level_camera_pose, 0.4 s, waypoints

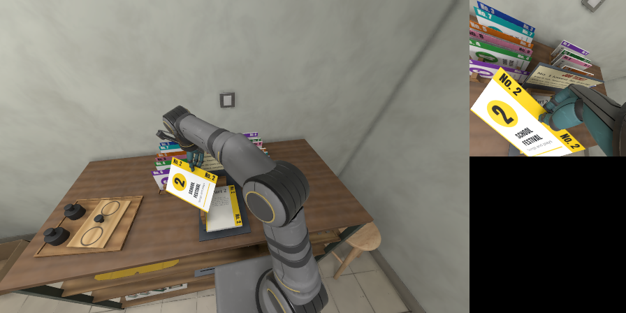R -153 426 404, -20 92 -35, 45 40 80, 0, tips 13 36 103, 18 42 105, 5 43 104. Base. Camera 695, 0 67 74, 100 0 0
R462607351480592465545540580000t500500500i500500500m500500500 B500500500

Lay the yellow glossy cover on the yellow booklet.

R490616348442567453552575542000t505534477i497474483m500488493
